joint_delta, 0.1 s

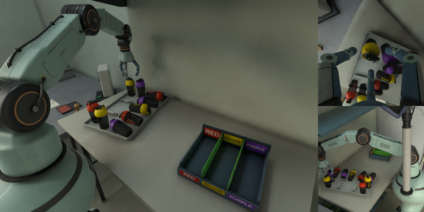R joints -29 56 51 -3 70 113, 588 320 142, 0 -1 -100, 12 -99 1, 75, tips 0 -46 146, 40 23 146, -39 23 146. Torso joints 315. Base. Camera -32 -512 516, 62 59 -51, 67 -74 -5

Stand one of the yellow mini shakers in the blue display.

R500500502500498500498t500503500i498499500m502499500 B500500500
